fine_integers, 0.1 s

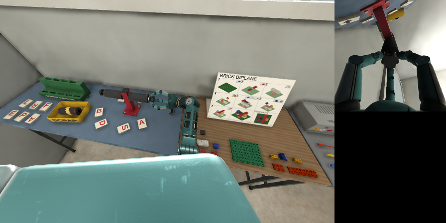R -14 572 146, -97 25 0, -16 -62 77, 39, tips 0 -28 153, 24 14 152, -24 14 152. Base. Head 86 52. Camera 35 75 653, 4 61 -79, 100 -7 0
-1385,57157,14617,16597,-10461,-18620,3916,0,-2822,15253,2395,1383,15211,-2405,1388,15211,0,0,0,15007,9068

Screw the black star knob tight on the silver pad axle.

-1379,57272,14612,12857,-12851,-15720,1868,0,-1222,14653,495,283,14411,-505,288,14411,3,0,-2,14995,9069
